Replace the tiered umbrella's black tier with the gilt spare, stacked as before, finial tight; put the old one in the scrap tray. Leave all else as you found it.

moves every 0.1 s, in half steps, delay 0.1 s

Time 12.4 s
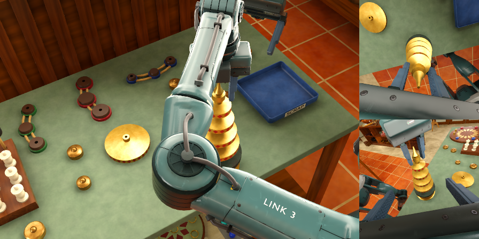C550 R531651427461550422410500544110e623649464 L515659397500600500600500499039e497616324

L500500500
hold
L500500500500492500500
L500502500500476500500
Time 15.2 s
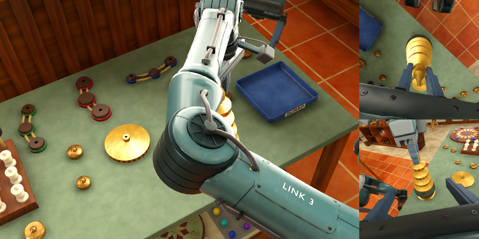C550 R531651427461550422410500544110e623649464 L515659397500600501451500413027e501602322

L500498500500392500500
L500498500500392500500
L498498501497392499500e514476503
L498498501499392498500
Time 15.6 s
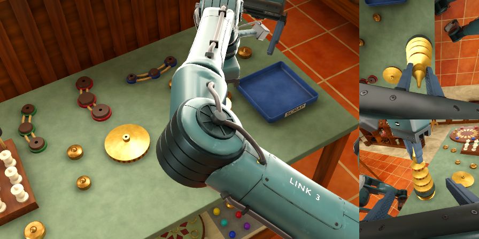C550 R531651427461550422410500544110e623649464 L515659397500600501517501402027e502598322

L499498498498392501500
L499498498498392501500e516474501
L497498499498414501500
L497498499500456500500
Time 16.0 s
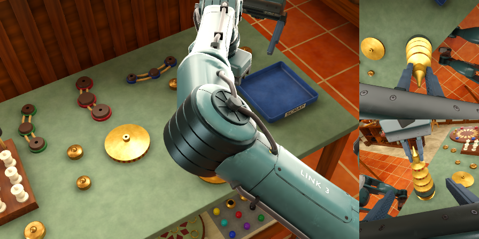C550 R531651427461550422410500544110e623649464 L515659397500600500581500442027e505593323

hold
L500498500500498500500
hold
hold
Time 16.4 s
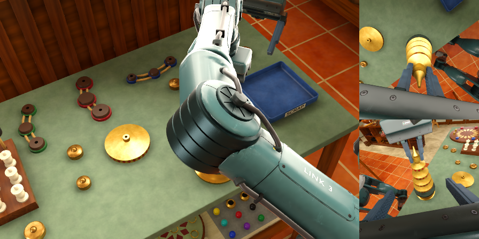C550 R531651427461550422410500544110e623649464 L515659397500600500591500459027e506592323

L497498499500502500514
L497498499500502500508
hold
hold
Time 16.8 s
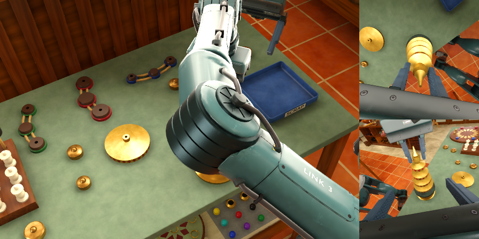C550 R531651427461550422410500544110e623649464 L515659397500600500591500459038e506592323

L503502501500524500500
L503502501500564500500
L500500500500594500500e488520501
L500500500500606500500
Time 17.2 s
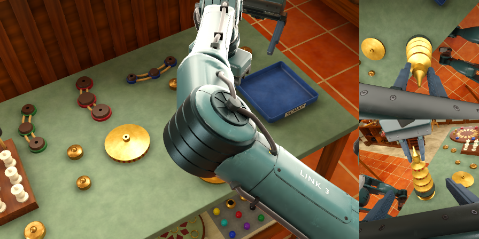C550 R531651427461550422410500544110e623649464 L515659397500600500575500434035e505593323

L500500500500606500500
L500502500500606500500e490520500
L499500498500608500500
L500500500500608500500
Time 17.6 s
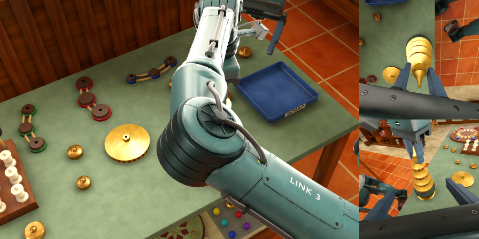C550 R531652427461550422410500544110e623649464 L515659397500600500509500400035e503598322

L500500500500606500500e491520501
L501500502500606500500
L500500500500608500500
L500500500500608500500e494516502
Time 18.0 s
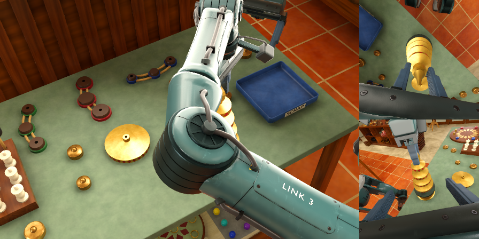C550 R531651427461550422410500544110e623649464 L515659397500600500437500423035e501602322

L500500500500606500500
L500500500500606500500
L500502500500608500500e497514502
L500500500500608500500
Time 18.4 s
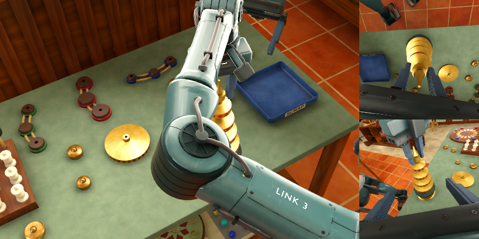C550 R531652427461550422410500544110e623648464 L515659397500600500401500489035e499606323

L500500500500606500500
L500500500500606500500e497514502
L500500500500608500500
L500500500500608500500
